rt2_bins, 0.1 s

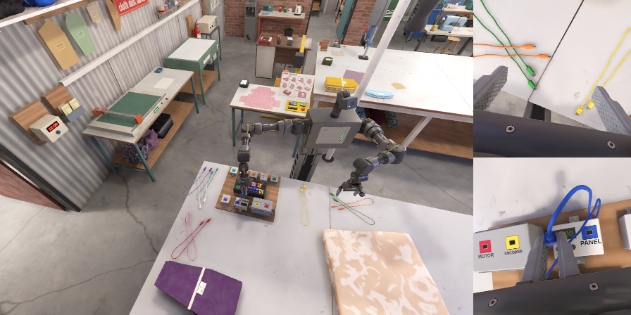R 479 -668 1063, 54 3 -84, -19 -97 -16, 14. L 541 28 1149, 0 0 -100, 0 -100 0, 110. Base. Camera 1290 -711 2391, -66 -1 -75, 0 100 -1

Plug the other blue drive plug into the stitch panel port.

0 127 120 114 120 126 125 255 128 128 128 128 128 128 0 128 128 128
